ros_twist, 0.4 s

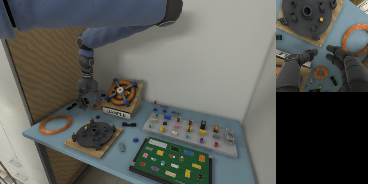R 593 -45 110, -6 3 -100, -54 84 6, 24, tips 0 -24 177, 15 23 178, -15 23 178. Base. Camera 87 -697 583, 76 48 -44, 54 -84 1

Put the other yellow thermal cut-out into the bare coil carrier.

twist: {linear: {x: 0.188, y: 0.141, z: -0.010}, angular: {x: -0.02, y: -0.05, z: 0.65}}
gripper: {position: 0.024}
thumb: {thumb_x: 0.000, thumb_y: 0.000, thumb_z: 0.000}
index: {index_x: 0.000, index_y: 0.000, index_z: 0.000}
middle: {middle_x: 0.000, middle_y: 0.000, middle_z: 0.000}
cmd_vel: {linear: {x: 0.000, y: 0.000}, angular: {z: 0.000}}
